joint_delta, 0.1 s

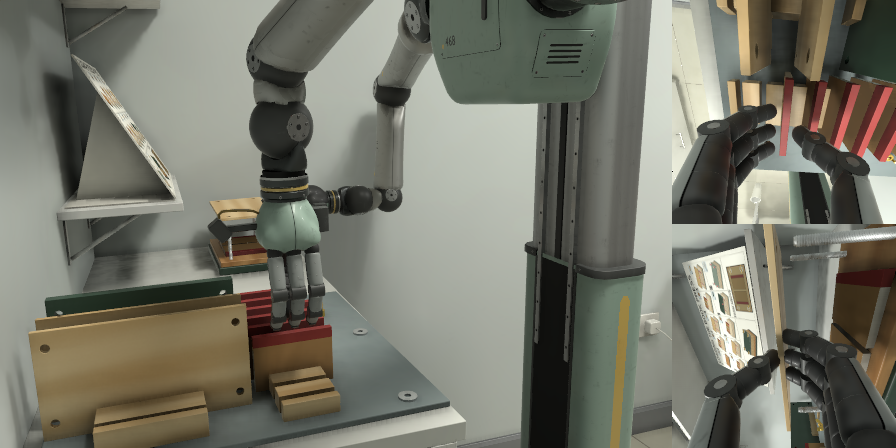R joints -15 69 -67 89 82 7 -110, 394 -493 987, 100 2 2, 2 -1 -100, 0, tips 0 -12 144, 23 6 146, 0 6 146, -23 6 146. L joints 100 33 -128 104 -56 1 -111, 494 202 973, 0 0 -100, 2 -100 0, 16, tips 0 18 145, 23 -17 146, 0 -16 146, -23 -16 146. Torso joints 892. Base. Camera 640 908 1236, -28 -94 -21, -96 29 -3

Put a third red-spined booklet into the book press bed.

R503489502484500505508499t500523488i500487494m500488495r500487494 L493498499495504496498501t500500500i500500500r500499500 B500500500
